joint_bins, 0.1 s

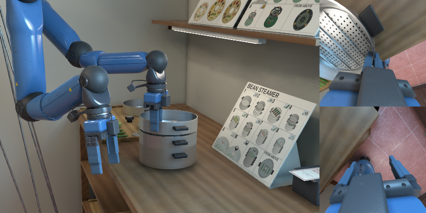R joints 60 -4 123 0 -108 -24, 251 -516 151, 9 -15 -98, -60 -80 7, 94. L joints -48 44 52 0 -96 3, 484 -227 155, 0 0 -100, -70 -71 0, 9. Torso joints 772. Base. Camera 40 -1585 559, 31 92 -23, 95 -32 1

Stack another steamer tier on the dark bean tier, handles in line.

128 128 128 128 128 128 255 127 128 127 126 129 129 0 128 128 128 128
